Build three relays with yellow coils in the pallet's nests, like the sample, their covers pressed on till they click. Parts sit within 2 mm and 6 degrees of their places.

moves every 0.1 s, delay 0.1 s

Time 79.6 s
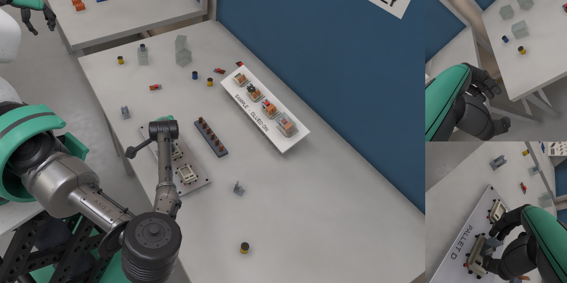C551 R467701411529594516450500587031t515524624i524570626m507570625r490540566l479539559e475637301 L351666511500600501418501443039t515480624i521426625m504426625r488425622l472423609e266620444

R499500499502500497500
hold
R500500500
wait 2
R501499501500500499500
R501499501500500498500t500503500i500496500m500497500
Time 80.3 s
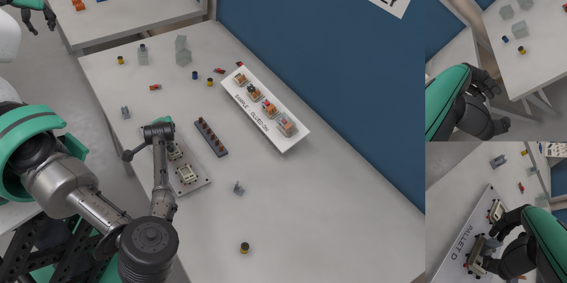C551 R467701410530594517450500587031t515524624i524570626m507570625r490540566l479539559e474637300 L351666511500600501418501443039t515480624i521426625m504426625r488425622l472423609e266620444

Rt500505500i500494500m500495500
Ri500494500
Rt500504500i500494500m500495500
Rt500504500i500495500m500495500
Rt500504500i500498499
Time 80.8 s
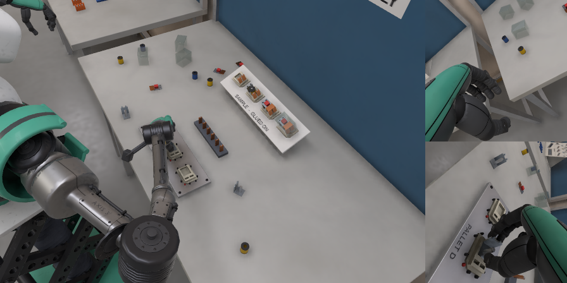C551 R467701411532593517450501587019t515529625i524563626m507563626r490540566l479539559e474637300 L351666511500600501418501443039t515480624i521426625m504426625r488425622l472423609e265620444

Rt500501499i499497499m500499499
R501498500t500505498i499495498m499498498r500501498l500500498
R501496500500500501500i499495499r500500497
R500495500500500502500r500500497l501500497
R500495500499500503500t500506499m500498500r500500497
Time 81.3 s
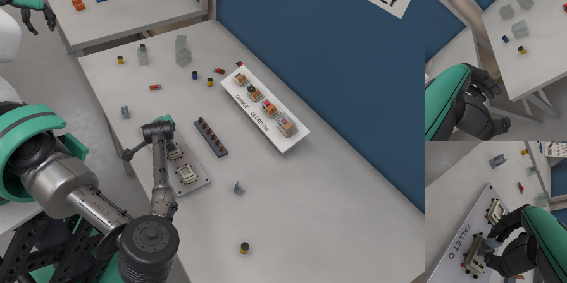C551 R467700411531593517450501587018t515529624i524562626m506562625r490540564l478539558e474637300 L351666511500600501418501443039t515480624i521426625m504426625r488425622l472423609e266620444

R501497500497500506500r500500497l501501498
R503498501495500509500l500501498
R504499502494500510500
R503499502495500508500r500501498l500501498
R501500501497500505500
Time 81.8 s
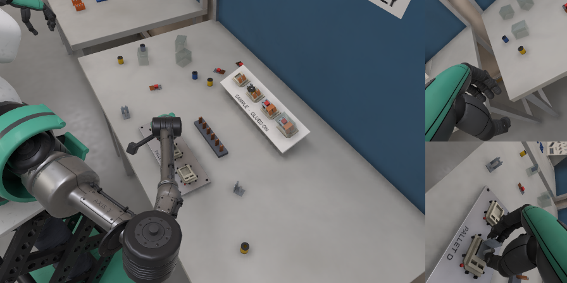C551 R468699411518598510450500587017t515530624i524562626m506563625r490540560l479540554e477636304 L351666511500600501418501443039t515480624i521426625m504426625r488425622l472423609e265620444

hold
hold
hold
hold
R500500498501499500500
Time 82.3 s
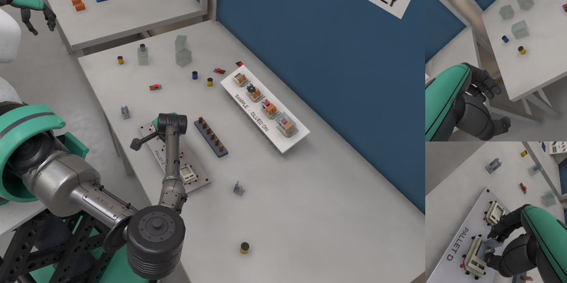C551 R468699411516598509450500587017t515530624i524562626m506563625r490541559l479541553e477636304 L351666511500600501418501443039t515480624i521426625m504426625r488425622l472423609e265620444

R499500497502499501500
R498501498501499502500
R499502499499499502500
R501502500498500504500
R503502501497500505500
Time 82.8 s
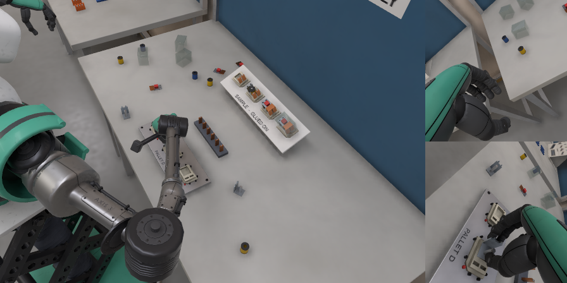C551 R467699411513599510449498586017t514530624i524562626m506563625r490541559l479541553e477636304 L351666511500600501418501443039t515480624i521426625m504426625r488425622l472423609e265620444

R503503501496500507500
R503503502495500507500t502505499m500497499r500501500
R503503502496500506500
R502502501498500504500
R501502500
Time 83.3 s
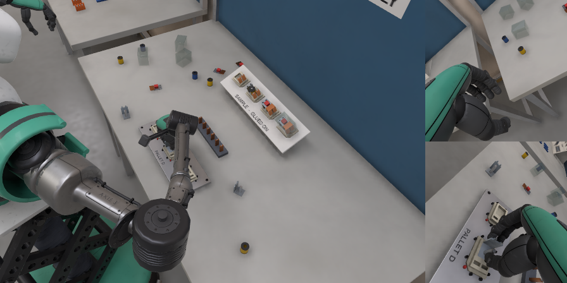C551 R468701411503600503449499586017t515530624i523562626m506562625r490542559l479541553e480635308 L351666511500600501418501443039t515480624i521426625m504426625r488425622l472423609e266620444

R500501500
R500501500
hold
hold
hold
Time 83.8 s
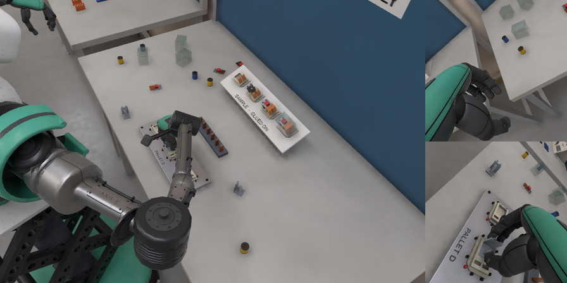C551 R468701411502600504449498586017t515530624i523562626m506562625r490542559l479541553e480635308 L351666511500600501418501443039t515480624i521426625m504426625r488425622l472423609e265620444

R500501501
hold
Rt501504499i500497499m500498499
Rt500501500i500499500m500499500
Rt500499500i500501500m500501500
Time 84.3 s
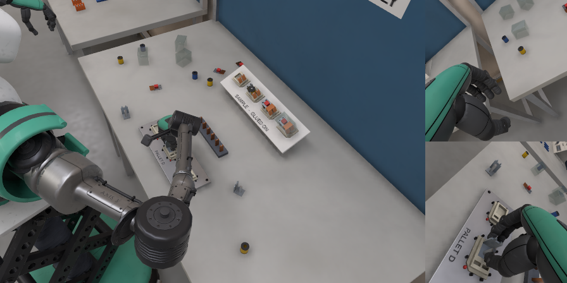C551 R468702412502600504449498586018t515529624i524562626m506562625r490542559l479541553e480635309 L351666511500600501418501443039t515480624i521426625m504426625r488425622l472423609e266620444

Rt500499500i500502500m500502500
Rt500498500i500502500m500502500
Rt500497500i500503500m500503500
Rt500495500i500506500m500505500r500500501l500500501
Rt500497500r500500502l500498503
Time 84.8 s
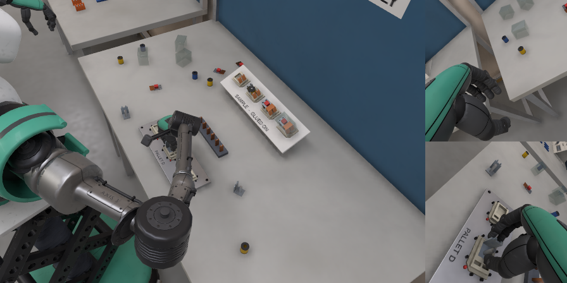C551 R468702412502600504449498586028t515525625i524568626m506568625r490542560l479541554e480635309 L351666511500600501418501443039t515480624i521426625m504426625r488425622l472423609e266620444

Rr500500503
Rr499500503l501498503
Rr500500502l501499502
Rr500500502
R500498500r500500502l500500501
R500486500l500500501
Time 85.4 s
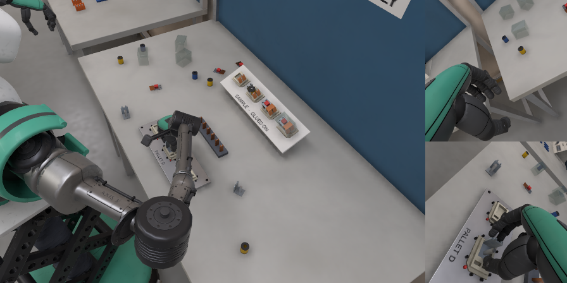C551 R468701412502600504449498586030t515524624i524570626m506569625r490542564l479538558e480635308 L351666511500600501418501443039t515480624i521426625m504426625r488425622l472423609e266620444

R503473498499499500500r500499501
R516472489499496500500r500499501l500501501
R531479480499492500500t500498500i500502500m500502500
R543490471499488501500m500503500r500499501
R549497467499487501500
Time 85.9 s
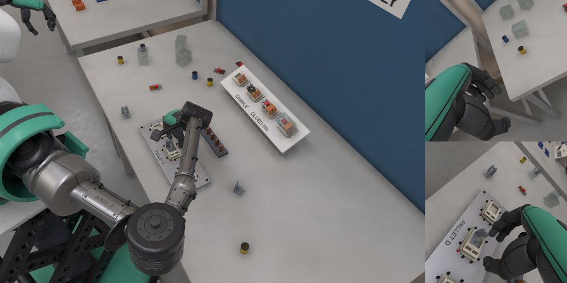C551 R479691405502600503441499581033t515523624i524571626m506571625r490540565l479539559e477635304 L351666511501600501418501443039t515480624i521426625m504426625r488425622l472423609e265620444

R549502465498486501500m500501500
R548502465498486500500
R548502465498486500500
R551502466498487500500
R552504467498487500500
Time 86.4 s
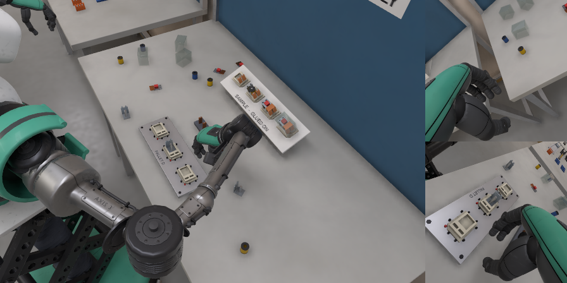C551 R503692387500600501424499565035t515522624i524572626m506572625r490540566l479539559e478635305 L351666511501600501418501443039t515480624i521426625m504426625r488425622l472423609e265620444

R550506469498487500500
R541510475498489500500e513495522
R530514483499491500500
R517514491
R507514496
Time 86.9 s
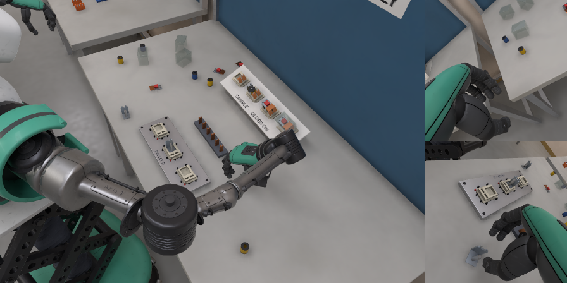C551 R521697376499600500414499551035t515522624i524572626m506572625r490540566l479539559e483634315 L351666511500600501418501443039t515480624i521426625m504426625r488425622l472423609e265620444

R502508500499500499500
hold
hold
hold
R498504499
R497508499
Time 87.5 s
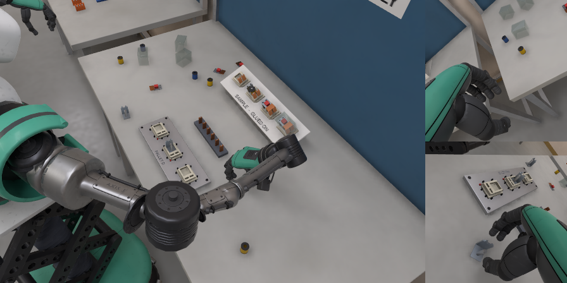C551 R522699376500600500414500551035t515522624i524572626m506572625r490540566l479539559e483634315 L351666511500600501418501443039t515480624i521426625m504426625r488425622l472423609e265620444

R497511499
R499510500
R500511500
R501510500
R501507500
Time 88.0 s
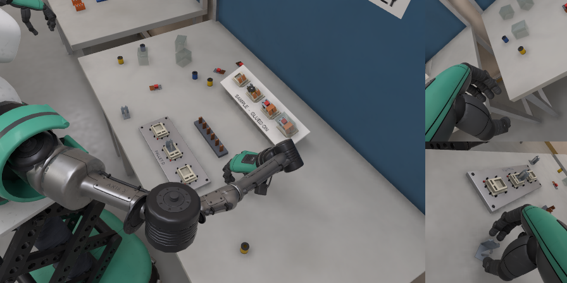C551 R521705376500600499414500551035t515522624i524572626m506572625r490540566l479539559e484635316 L351666511500600501418501443039t515480624i521426625m504426625r488425622l472423609e265620444

hold
hold
Rt500503500i500495500m500497500
Rt500509500i500490500m500491500
Rt500511500i500493500m500489500
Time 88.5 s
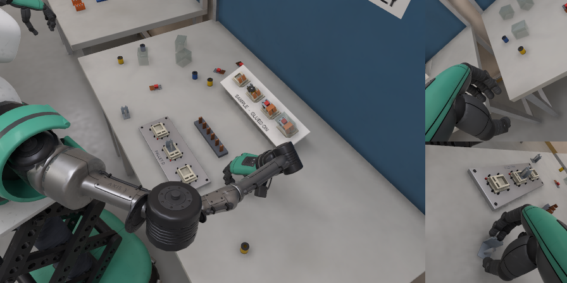C551 R521706376500600500414500551031t515524624i524569626m506570625r490540566l479539559e484635316 L351666511500600501418501443039t515480624i521426625m504426625r488425622l472423609e265620444

Rt500505500i500493500m500494500
Rm500496500
Rt501503499i499496499m500498499r500500499
R500499500t501507498m500498498r500500497l500500498
R500495500t501509498i499496499m500496499
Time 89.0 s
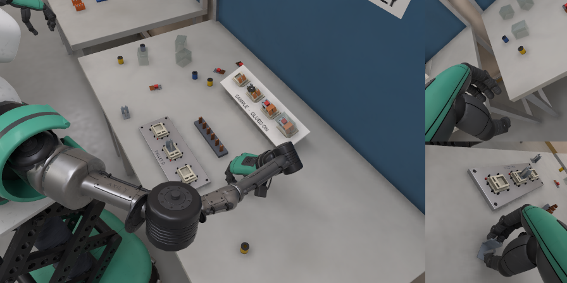C551 R521706376500600500414500551018t515529625i524562626m507563625r490540565l479539559e484635316 L351666511500600501418501443039t515480624i521426625m504426625r488425622l472423609e265620444

R500490500r500500497l501500497
R500485500i500495499r500500497
R499483500t501507498m499496498l501501498
R499488500
Rr500501498l500501498
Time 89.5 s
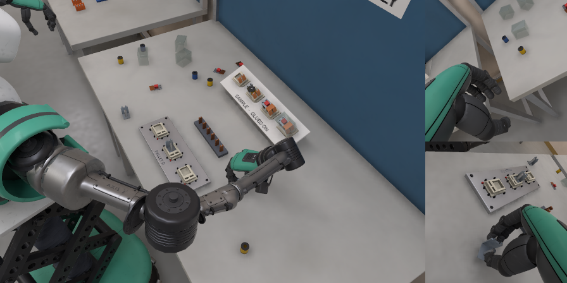C551 R521699376500600500414500551017t515530624i524561626m506562626r490540561l479540555e483634315 L351666511500600501418501443039t515480624i521426625m504426625r488425622l472423609e265620444

hold
hold
R487496505500506500500
R472492510500511501500
R458489515500516501500
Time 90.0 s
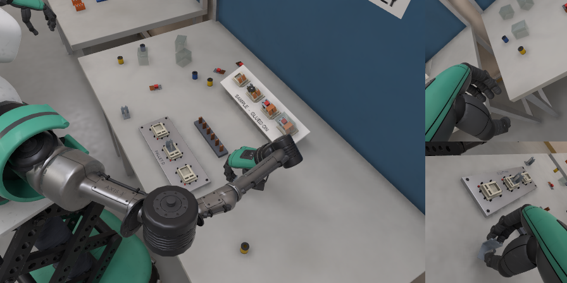C551 R516698378500600499418500557017t515530624i524561626m506562625r490541559l479541554e481635310 L351666512500600501418501443039t515480624i521426625m504426625r488425622l472423609e266620444

R450488517500518501500
R445488518500520501500
R444488517500520501500e475508470
R445490518500520501500e477510476
R450494517501518502500
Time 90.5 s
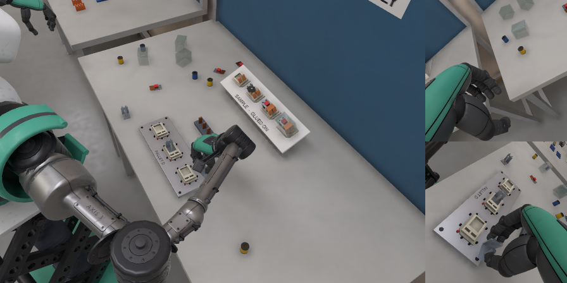C551 R490693386499600498441501581017t515530624i524561626m506562625r490541559l479541554e470638295 L351666511500600500418501443039t515480624i521426625m504426625r488425622l472423609e266621444

R466503512501512502500
R484514505500506501500
R496516502
R500513501
R501507500501500500500
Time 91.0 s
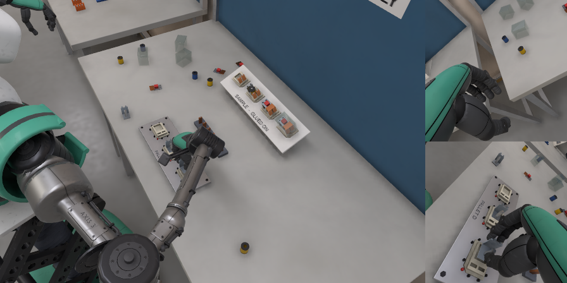C551 R481698390497600499451500587017t515530624i524561626m506562625r490541559l479541554e468638293 L351666511500600501418501443039t515480624i521426625m504426625r488425622l472423609e266620444

hold
hold
hold
hold
R500501500500501500500t500507499r499501499
R500502500500502501500
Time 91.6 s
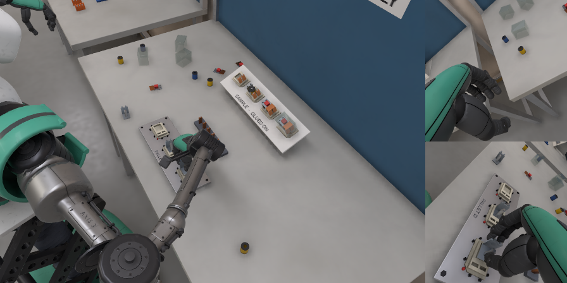C551 R481698390497600500451499587017t515529624i524561626m506562625r490541559l479541554e468638293 L351666511500600501418501443039t515480624i521426625m504426625r488425622l472423609e265620444

R499503500
R500503500
R500503500
R500503500
hold
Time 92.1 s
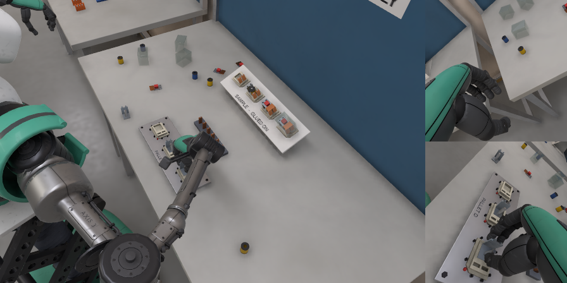C551 R481700390496600500453498588017t514529625i524561626m506562625r490541559l479541554e468638293 L351666511500600501418501443039t515480624i521426625m504426625r488425622l472423609e265620444

hold
hold
R500501500
R500503500
R500504500
R500503500t500506499i499497499m500498500
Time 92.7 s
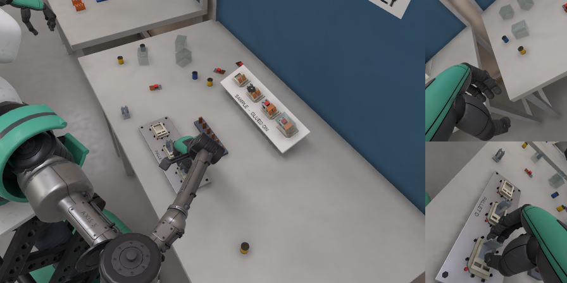C551 R481701390496600500453498588017t514529625i524561626m506562625r490541559l479541554e468638293 L351666511500600501418501443039t515480624i521426625m504426625r488425622l472423609e266620444

Rt500502500i500499500m500499500
R500501499t500499500i500501500m500501500
Rt500498500i500501500
Rt500498500i500502500m500502500
Rt500497500i500502500m500502500
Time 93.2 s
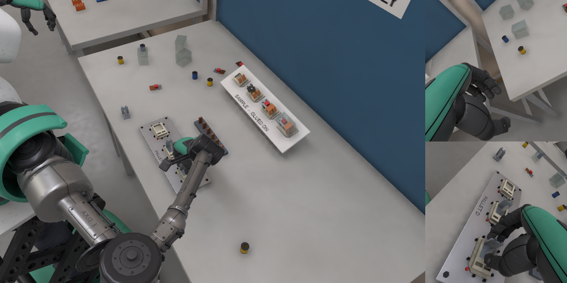C551 R481702390496600500453499588021t514527625i524563626m506564626r490541559l479541554e468638293 L351666511500600501418501443039t515480624i521426625m504426625r488425622l472423609e265620444

Rt500495500i500507500m500505500r500500501l500500501
Ri500507499m500505499r500499504l500500502
Rt501498499i500505499r500499504l500500503
Rt501500499i500501499r500499504l500500502
Rl500500502
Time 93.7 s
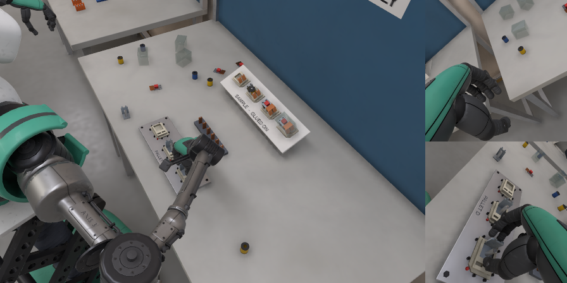C551 R481702390496600500453499588031t515524624i524570625m506569625r490540564l478541557e468638293 L351666511500600501418501443039t515480624i521426625m504426625r488425622l472423609e266620444

Rr500500502
R500497501r500500502
R499485501l500500501
R497473502
R488471512500501499500
R477478525500502499500t500498500i500502500m500502500l501499501
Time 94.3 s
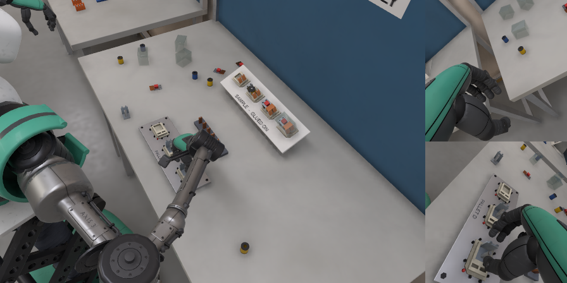C551 R480695391497600500453499588031t515524624i524569625m506570625r490540566l478540558e468638293 L351666511500600501418501443039t515480624i521426625m504426625r488425622l472423609e266620444

R468488536500502500500
R463496540500502500500
R461501542500502500500
R461503543500503500500
R461503543501503500500e526490545
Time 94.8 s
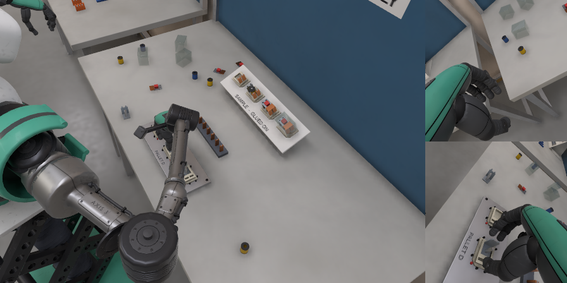C551 R461691411498600499456500590034t515522624i524571625m506571625r490540566l479540559e479635307 L351666511500600501418501443039t515480624i521426625m504426625r488425622l472423609e266620444

R461501542501503499500e523488549
R462500541e520487553
R461501540501502499500e516489557
R462502542501503499500e512491561
R461502543501503500500e507491563
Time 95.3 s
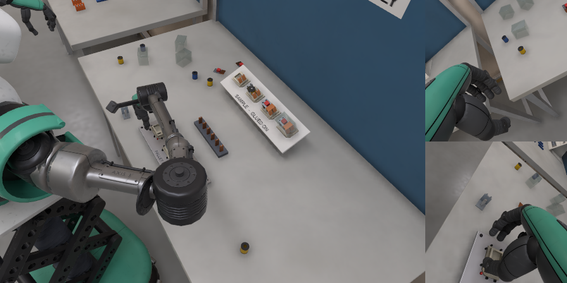C551 R444692430499600499460500591035t515522624i524571625m506571625r490540566l479540559e489629335 L351666511500600501418501443039t515480624i521426625m504426625r488425622l472423609e266621444

R461503544501503500500
R463505542501503499500
R471510535
R481513526
R492514514501501500500
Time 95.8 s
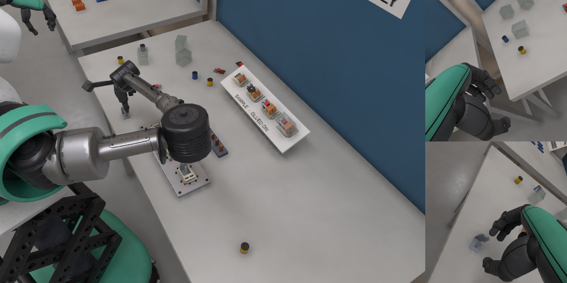C551 R426695450500600499463501593035t515522624i524571625m506571625r490540566l479540559e487628363 L351666512500600501418501443039t515480624i521426625m504426625r488425622l472423609e266621444

R498513504
R501508500
R500503499500500500500
hold
hold
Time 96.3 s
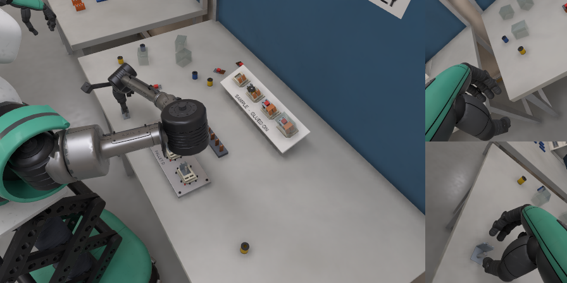C551 R425699452500600499464500593035t515522624i524571625m506571625r490540566l479540559e487631365 L351666511500600501418501443039t515480624i521426625m504426625r488425622l472423609e266621444

hold
R502504499e499498501
R502508499
R502510499
R500511498
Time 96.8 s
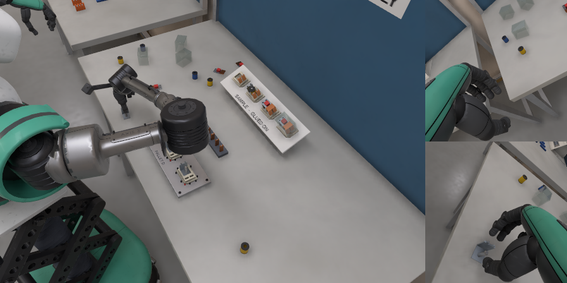C551 R426701452500600500464500593035t515522624i524571625m506571625r490540566l479540559e487631365 L351666511500600501418501443039t515480624i521426625m504426625r488425622l472423609e265620444

R500510499
R500510499
hold
hold
hold
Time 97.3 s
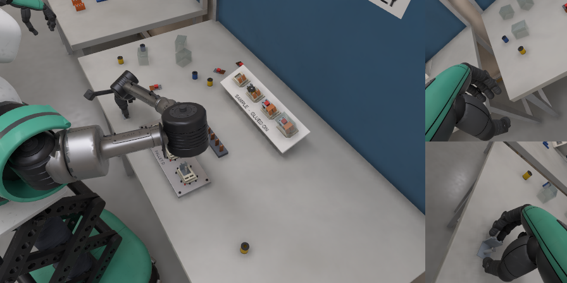C551 R426705451500600500464500593035t515522624i524571625m506571625r490540566l479540559e487633365 L351666511500600501418501443039t515480624i521426625m504426625r488425622l472423609e266620444

R500500500t500505500i500495500m500495500
Rt500511500i500490500m500489500
Rt500506500i500494500m500495500
Rt501505499i499499499r500501499l500500499
Rt501505499i499499500m500499499r500500497l500500498
Rl501500497
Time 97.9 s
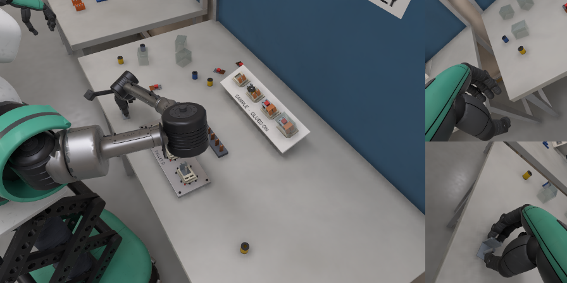C551 R426706451500600500464500593020t515530624i524565625m506565625r490540565l478540558e487633365 L351666511500600501418501443039t515480624i521426625m504426625r488425622l472423609e266620444

R500497500r500500497
R500492500i500497499r500500497l501501498
R501487500t500504499m500497500l500501498
R501483499r500501498
R500485499l500500499
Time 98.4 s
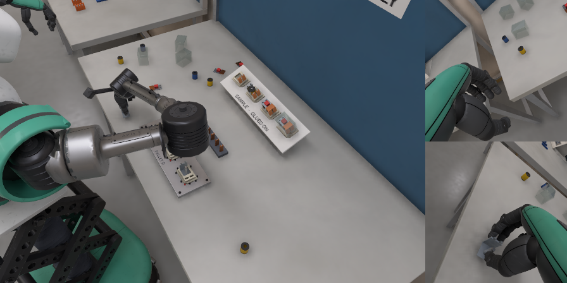C551 R426701451500600500464500593018t515531624i524564625m506564625r490540561l479541554e487631364 L351666511500600501418501443039t515480624i521426625m504426625r488425622l472423609e266620444

R500491500r500501499l500500499
R500497500
hold
hold
R511497493500498500500
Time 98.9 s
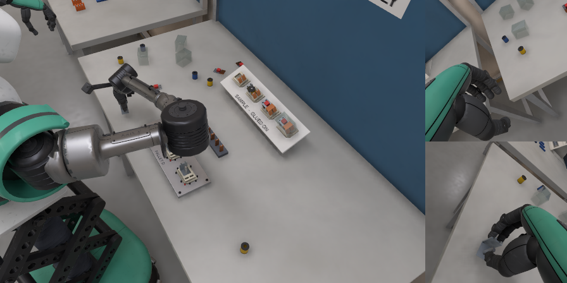C551 R426699451500600500464500593018t515531624i524564625m506564625r490541560l478541554e487630364 L351666511500600501418501443039t515480624i521426625m504426625r488425622l472423609e266620444

R523494486500496500500
R534490478501494500500e506493460
R539489473501493499500
R543489473501492499500
R543491475500491499500
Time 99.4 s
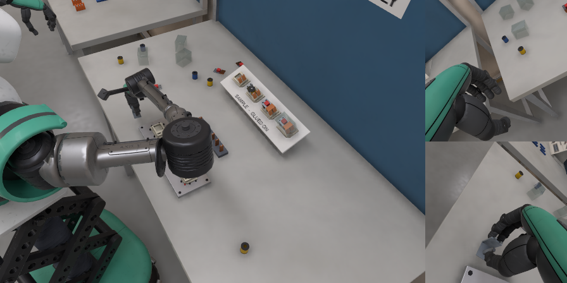C551 R442695441501600501455499589018t515531624i524564625m506564625r490541560l478541554e489628344 L351666511501600501418501443039t515480624i521426625m504426625r488425622l472423609e266620444

R540493477500492499500
R534496478500493499500
R521504485
R509511494499498500500
R502513500
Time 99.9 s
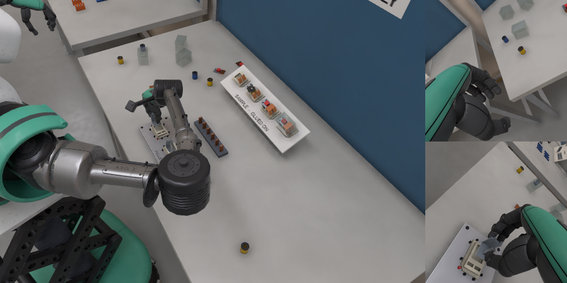C551 R456695432502600502446499584018t515531624i524564625m506564625r490541560l478541554e488632331 L351666511500600501418501443039t515480624i521426625m504426625r488425622l472423609e265620444

R500511501
R499506500
hold
hold
hold
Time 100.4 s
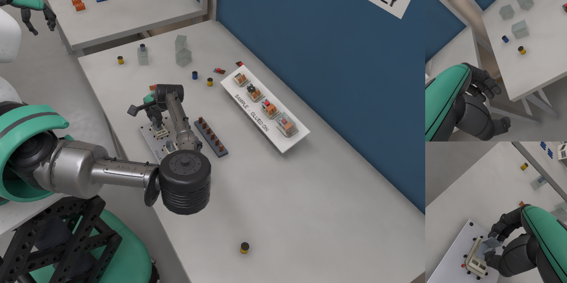C551 R456698432502600501446500584018t515531624i524564625m506564625r490541560l478541554e488632332 L351666511500600501418501443039t515480624i521426625m504426625r488425622l472423609e266620444

hold
R501500501501500500500
R502500502
R502500502501501500500e500498501
R500500501e500497501
R500502500e500498500
R500503500
